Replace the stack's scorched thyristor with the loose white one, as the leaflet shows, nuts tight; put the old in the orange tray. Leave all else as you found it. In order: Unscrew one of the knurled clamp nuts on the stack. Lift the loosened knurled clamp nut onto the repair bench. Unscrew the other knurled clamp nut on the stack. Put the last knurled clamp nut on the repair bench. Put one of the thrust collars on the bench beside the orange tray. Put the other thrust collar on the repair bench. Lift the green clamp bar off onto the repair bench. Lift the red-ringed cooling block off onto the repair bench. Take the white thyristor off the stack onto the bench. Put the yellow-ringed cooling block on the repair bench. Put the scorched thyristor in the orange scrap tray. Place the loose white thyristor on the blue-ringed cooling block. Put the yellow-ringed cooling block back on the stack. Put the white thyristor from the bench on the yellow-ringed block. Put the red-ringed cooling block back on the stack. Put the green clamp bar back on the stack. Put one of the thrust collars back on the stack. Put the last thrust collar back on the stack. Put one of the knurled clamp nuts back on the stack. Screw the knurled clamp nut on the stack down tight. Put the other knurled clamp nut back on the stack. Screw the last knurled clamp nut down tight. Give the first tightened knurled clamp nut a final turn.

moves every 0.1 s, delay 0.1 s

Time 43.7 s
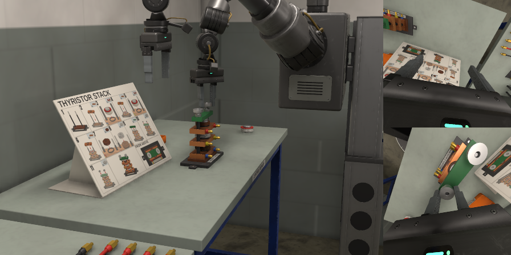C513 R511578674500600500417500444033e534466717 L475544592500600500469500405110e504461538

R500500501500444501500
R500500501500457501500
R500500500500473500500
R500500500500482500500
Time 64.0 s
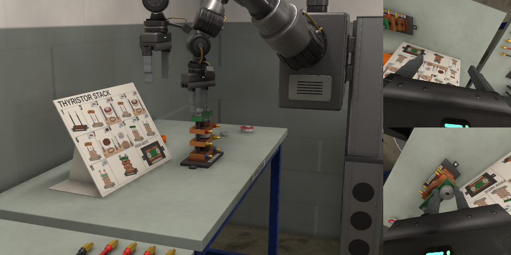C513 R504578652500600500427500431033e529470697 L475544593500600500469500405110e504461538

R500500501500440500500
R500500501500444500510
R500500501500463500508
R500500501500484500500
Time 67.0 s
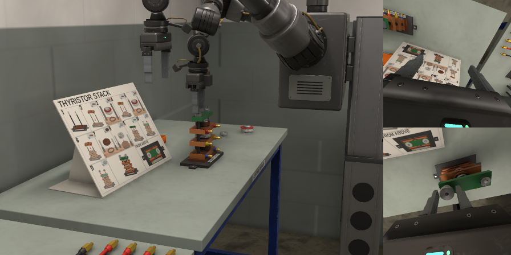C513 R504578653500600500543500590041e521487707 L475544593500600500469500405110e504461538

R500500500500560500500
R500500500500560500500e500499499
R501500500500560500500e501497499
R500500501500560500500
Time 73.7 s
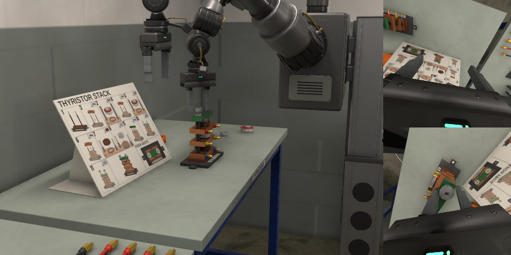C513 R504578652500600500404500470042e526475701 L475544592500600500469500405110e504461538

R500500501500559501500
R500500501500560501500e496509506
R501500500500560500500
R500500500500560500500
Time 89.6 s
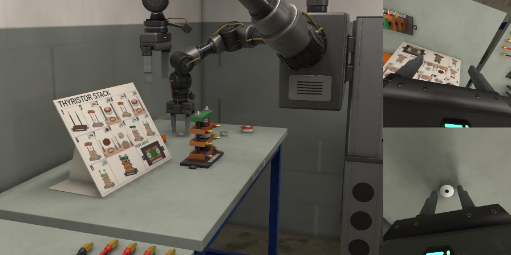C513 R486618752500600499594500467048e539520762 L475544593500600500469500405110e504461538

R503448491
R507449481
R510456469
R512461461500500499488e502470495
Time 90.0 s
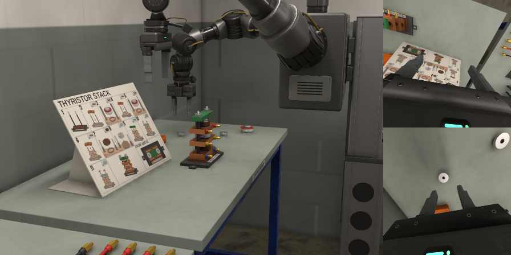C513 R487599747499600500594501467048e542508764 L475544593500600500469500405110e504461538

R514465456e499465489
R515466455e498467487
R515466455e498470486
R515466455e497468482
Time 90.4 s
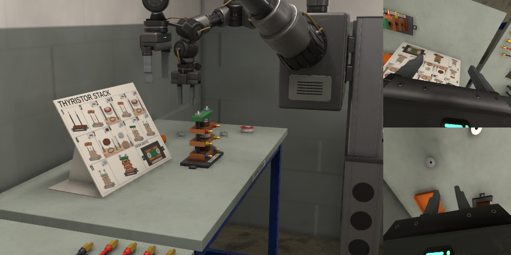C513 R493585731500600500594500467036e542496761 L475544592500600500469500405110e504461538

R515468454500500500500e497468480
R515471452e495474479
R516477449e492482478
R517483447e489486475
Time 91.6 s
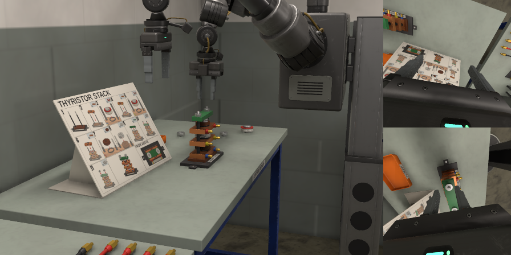C513 R511573675500600501594501467036e529481731 L475544592500600500469500405110e504461538

R500524500
R500518501
R501510500
hold
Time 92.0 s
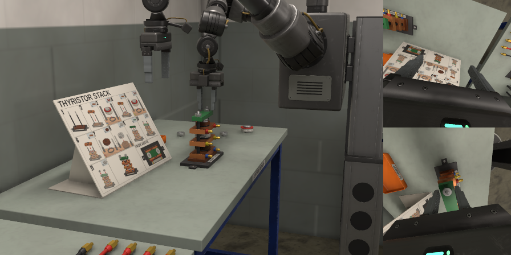C513 R511581674500600500594500467036e526488729 L475544593500600500469500405110e504461538

hold
hold
R500500501
hold
R500500500500500500464
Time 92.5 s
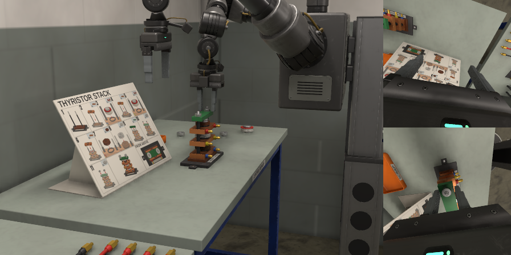C513 R511581674500600500594500467036e525489729 L475544593500600500469500405110e504461538

R500500500
R499500500
hold
hold
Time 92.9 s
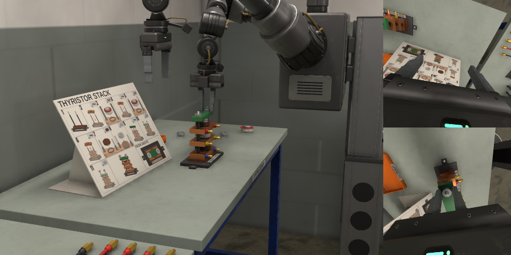C513 R511582674500600500594500467022e525489729 L475544592500600500469500405110e504461538

hold
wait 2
R500493501e503491500
R500484501
R499473503
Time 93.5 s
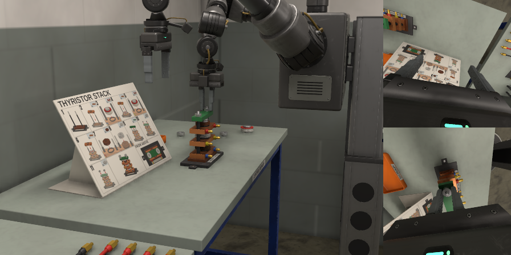C513 R511580674500600500594500467021e526488729 L475544593500600500469500405110e504461538

R496468508
R489474522
R483486536
R477495548
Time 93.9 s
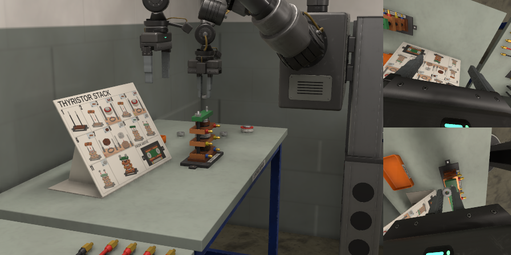C513 R509570679500600500594500467021e530480732 L475544592500600500469500405110e504461538

R473499553
R472501555e514502526
R473504555e512504522
R475511552e508509519
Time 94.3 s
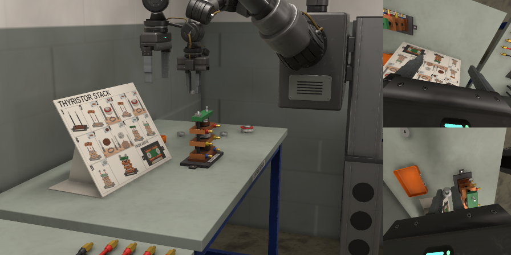C513 R498569700500600499594500467021e536481744 L475544593500600500469500405110e504461538

R476521550e503517516
R477533545e498523513
R479541541e495528510
R481545536e493531508
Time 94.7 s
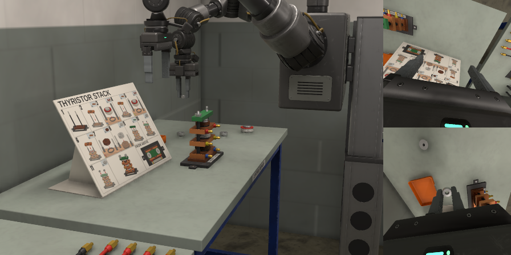C513 R489579719500600500594500467021e537487750 L475544593500600500469500405110e504461538

R483548534e492532505
R484549531
R486552528
R490555518
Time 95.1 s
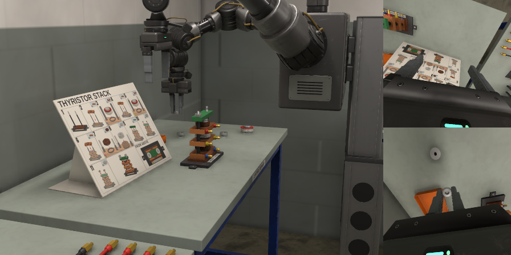C513 R482597732500600500594500467021e534499752 L475544593500600500469500405110e504461538

R495557509
R498550502
R500539499e496533499
R500525499e498523499
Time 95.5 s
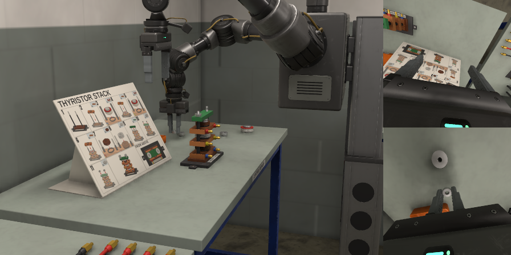C513 R480618736500600500594500467021e531514752 L475544593500600500469500405110e504461538

R501515499500500500515e500515499
hold
hold
hold
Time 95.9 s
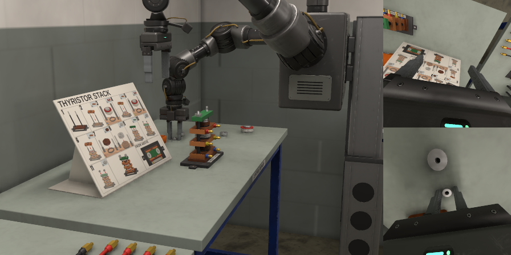C513 R480623736500600500594500467035e531521751 L475544593500600500469500405110e504461538

hold
R500500500
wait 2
R500491499
R500480499
R500462499
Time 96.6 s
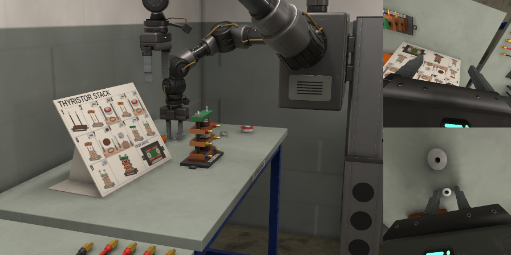C513 R480621736500600500594500467036e531521751 L475544593500600500469500405110e504461538

R501450498
R503443491
R505444482e506460499
R508447472
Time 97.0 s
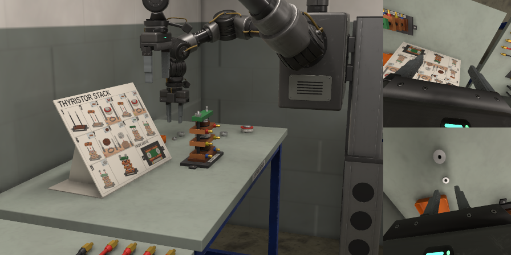C513 R481602734499600500594500467036e533509754 L475544593500600500469500405110e504461538

R509451465
R511454462
R511455460e501465484
R512458457e500463479
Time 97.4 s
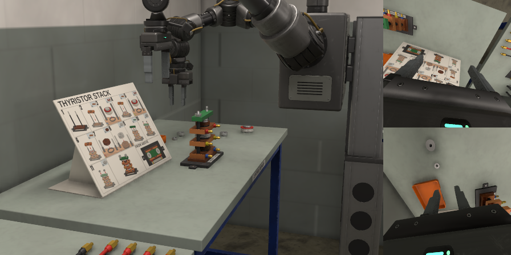C513 R484583720499600500594501467036e534496751 L475544593500600500469500405110e504461538

R513464452e498467476
R515475447e495477475
R516485444e493479469
R516494442e491484466
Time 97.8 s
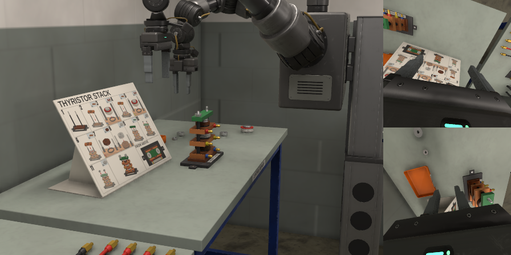C513 R490570701500600500594501467036e534483743 L475544593500600500469500405110e504461538

R516498442
R516499441
R517500441
R517500440
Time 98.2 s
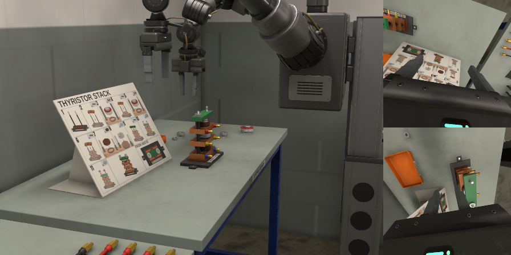C513 R496569679500600500594500467036e530479729 L475544593500600500469500405110e504461538

R516501441
R514505448e490502460
R512512458
R507520476
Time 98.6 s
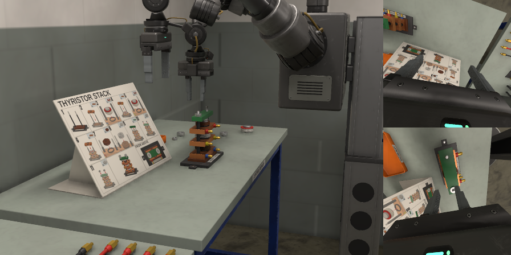C513 R502570657500600501594500467036e525480712 L475544592500600500469500405110e504461538

R503526490
R500525499
R500521501
R500511500
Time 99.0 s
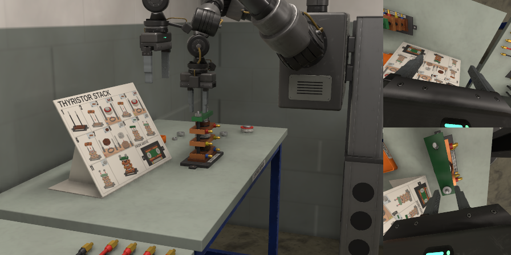C513 R503580653500600500594500467036e521486706 L475544593500600500469500405110e504461538

hold
hold
hold
R500500501
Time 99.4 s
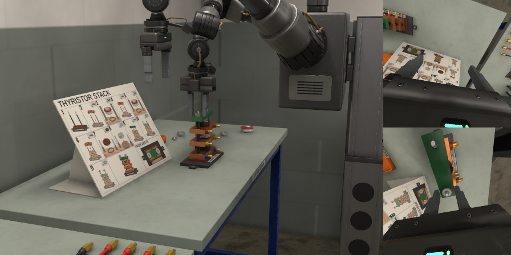C513 R504581652500600500594500467036e521488706 L475544592500600500469500405110e504461538

hold
R500500500500500500464
hold
R501500500
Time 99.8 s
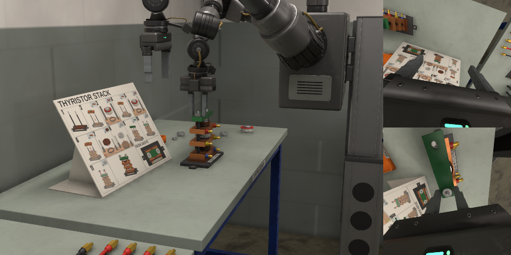C513 R504582652500600500594500467025e521488707 L475544593500600500469500405110e504461538

hold
R500500501
hold
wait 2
R500493500
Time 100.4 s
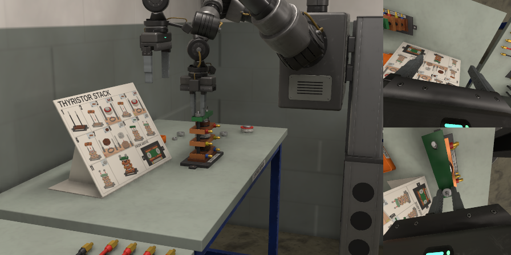C513 R504581653500600500594500467021e521488707 L475544593500600500469500405110e504461538

R500485501
R501475502
R502469507
R506473520e513478520
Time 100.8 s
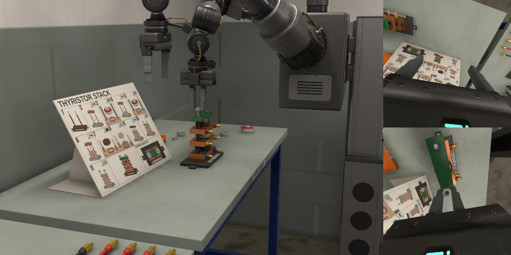C513 R504575653500600500594500467021e522485707 L475544592500600500469500405110e504461538

R510484535e513484533
R515494548e514491545
R516498554e516496551
R517500557
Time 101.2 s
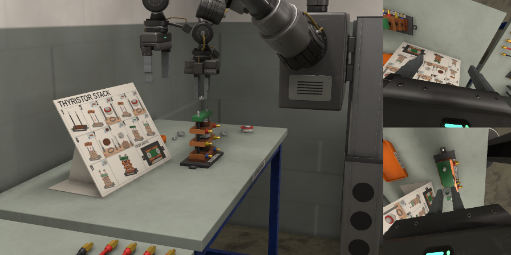C513 R508569667500600500594500467021e527478719 L475544592500600500469500405110e504461538

R517500557
R517500556
R517501556
R516505555e529504546
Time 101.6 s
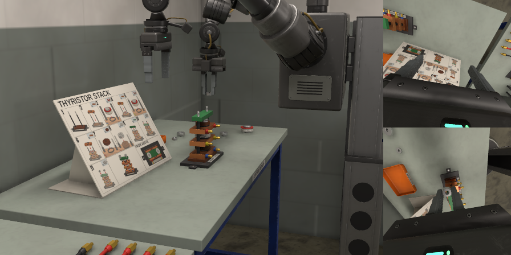C513 R514569689500600500594500467021e535478741 L475544593500600500469500405110e504461538

R516512554e529508544
R515521551e526516541
R514529547e523523538
R513536544
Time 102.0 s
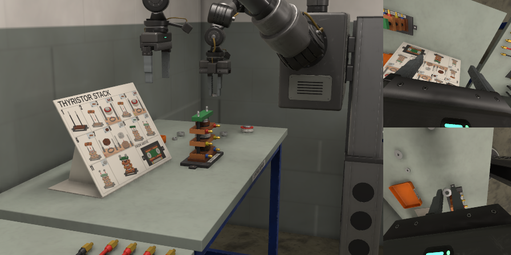C513 R520575710500600500594500467021e547482759 L475544593500600500469500405110e504461538

R513539542
R512540541
R512541540
R511544536
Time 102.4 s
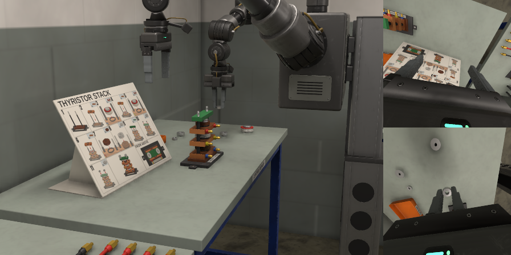C513 R525590727500600500594500467021e555494772 L475544593500600500469500405110e504461538

R509547530e515532518
R506552519e505533510
R502552509
R501545502
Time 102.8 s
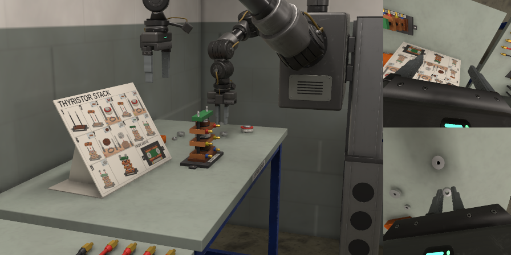C513 R528610737501600500594499467021e560508779 L475544593500600500469500405110e504461538

R500534500
R500522500
R500513500500500501515
hold
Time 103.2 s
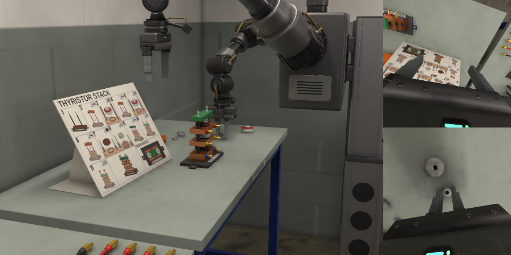C513 R528622738500600500594500467021e558518778 L475544593500600500469500405110e504461538

R500501499
hold
hold
hold
R500491500
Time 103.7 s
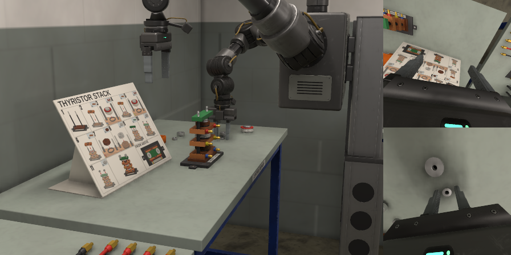C513 R528623738500600500594500467036e558519778 L475544593500600500469500405110e504461538

R500481500
R500465500e505475501
R500454498e506466500
R498447491e503461497
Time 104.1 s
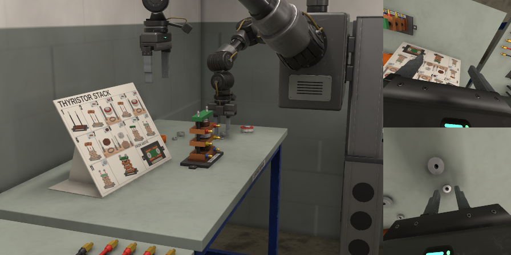C513 R528616738500600500594500467036e559515779 L475544593500600500469500405110e504461538

R495446483
R492451473
R490456465500500499514
R488458460
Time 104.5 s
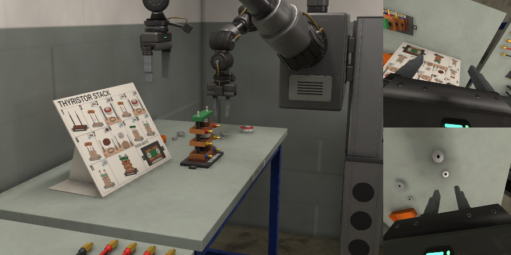C513 R527596732499600500594501467036e559500776 L475544593500600500469500405110e504461538

R488459459
R489461459e480466468
R489463457
R487468453
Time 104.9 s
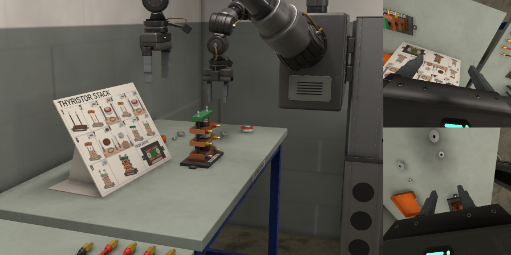C513 R522580716500600500594500467050e550487765 L475544593500600500469500405110e504461538

R485476450
R484486447
R483492444e471491452
R484497443e471495450
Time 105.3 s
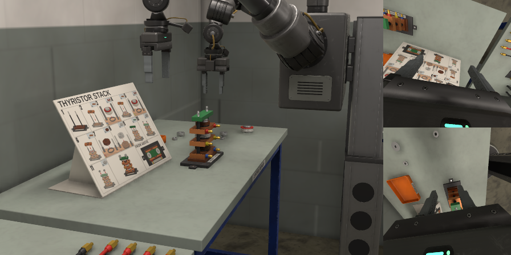C513 R517570697500600500594500467050e541479749 L475544593500600500469500405110e504461538

R484499443e474498449
R485501445e477501451
R486503449
R489513461
